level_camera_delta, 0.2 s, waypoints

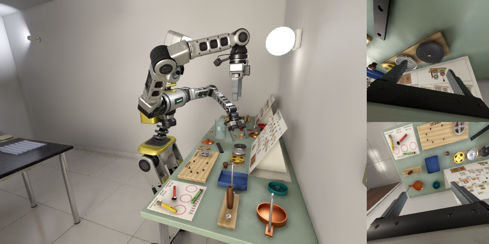R 209 93 721, 0 100 0, 38 0 92, 110. L 366 438 1153, 19 87 -46, 92 0 39, 99. Base. Camera 1314, -1 26 97, 100 5 0

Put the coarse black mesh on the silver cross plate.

R500500500 L498523502500500500500 B500500500
